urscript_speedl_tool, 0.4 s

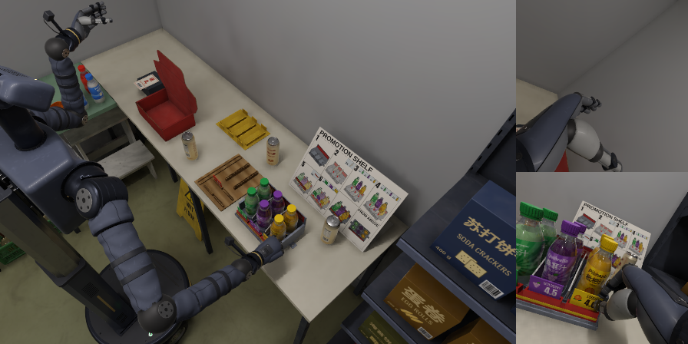R 46 1208 581, 18 87 46, 78 -41 47, 0, tips 15 40 125, 16 53 126, 7 44 67, -10 42 59, -21 40 53. L -556 666 1227, 88 -5 47, 47 1 -88, 96, tips 15 12 123, 21 -106 124, 4 -106 125, -13 -107 122, -28 -104 102. Base. Camera 1272, -1 80 60, 100 1 0

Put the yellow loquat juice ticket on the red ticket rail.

speedl(in_tool([0.007, -0.002, -0.031, 0.00, 0.00, 0.00]), a=5) # right
rq_move(255) # right
set_thumb([-0.004, -0.027, 0.006]) # right
set_index([-0.003, 0.028, 0.005]) # right
set_middle([0.000, 0.000, 0.000]) # right
set_ring([0.000, 0.000, 0.000]) # right
set_little([0.000, 0.000, 0.000]) # right
speedl(in_tool([0.000, 0.000, 0.000, 0.00, 0.00, 0.00]), a=5) # left
rq_move(0) # left
set_thumb([0.000, 0.000, 0.000]) # left
set_index([0.000, 0.000, 0.000]) # left
set_middle([0.000, 0.000, 0.000]) # left
set_ring([0.000, 0.000, 0.000]) # left
set_little([0.000, 0.000, 0.000]) # left
set_base([0.000, 0.000, 0.000])
